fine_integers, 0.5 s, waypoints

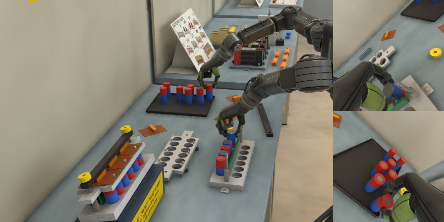R 415 -530 69, 0 0 -100, 94 -33 0, 25, tips 15 26 124, 24 66 125, 6 66 125, -10 40 65, -21 39 59. L 465 -40 73, 0 0 -100, -85 53 0, 24, tips 15 -27 124, 24 -66 125, 7 -66 126, -10 -43 56, -22 -41 51. Base. Camera 922 1377 822, -15 -90 -40, -98 18 -4
41508,-52971,6948,25588,18193,-36,2470,1491,2622,12388,2356,6570,12538,620,6615,12473,-1007,4012,6519,-2106,3927,5857,46549,-4044,7344,-15150,27462,-4,2362,1520,-2719,12404,2443,-6573,12516,689,-6588,12554,-1001,-4292,5581,-2177,-4148,5065,0,0,0

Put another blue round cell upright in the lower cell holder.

41495,-52930,9695,25588,18189,-40,880,1866,5681,11231,2150,4773,11936,596,5093,11850,-993,3992,5935,-1996,3896,5433,46508,-4044,7325,-15144,27463,-8,857,1820,-5219,11504,2223,-5289,12107,589,-5288,12054,-1014,-4318,5568,-2110,-4061,5121,-4,4,0
